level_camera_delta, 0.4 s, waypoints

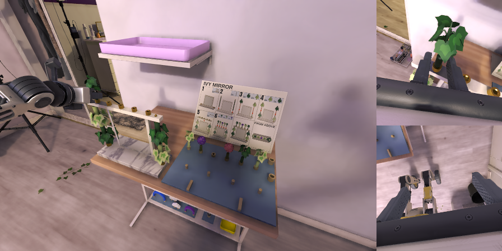R 405 103 129, 0 100 0, 93 0 -36, 110. L -342 238 531, 10 43 90, 99 1 -12, 28. Base. Head 21 35. Camera 516, 0 57 82, 100 0 0

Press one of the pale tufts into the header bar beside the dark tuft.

R500500499 L512490451500501500500 B500500500 E500500
